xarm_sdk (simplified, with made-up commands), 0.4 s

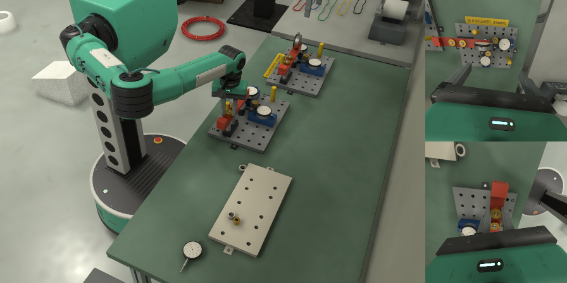R 503 -57 125, 0 0 -100, -92 -39 0, 25. L 551 502 272, 0 0 -100, 0 100 0, 110. Base. Camera 1019 -975 1028, -38 60 -71, 85 53 0
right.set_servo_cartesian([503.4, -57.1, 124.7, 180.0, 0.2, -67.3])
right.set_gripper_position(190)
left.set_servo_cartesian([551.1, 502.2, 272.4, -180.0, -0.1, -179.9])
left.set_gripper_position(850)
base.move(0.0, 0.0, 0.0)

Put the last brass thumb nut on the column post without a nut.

right.set_servo_cartesian([503.7, -57.3, 124.9, 179.9, 0.2, -67.3])
right.set_gripper_position(306)
left.set_servo_cartesian([551.2, 502.1, 272.5, -180.0, -0.1, -179.9])
base.move(0.2, 0.1, 0.0)
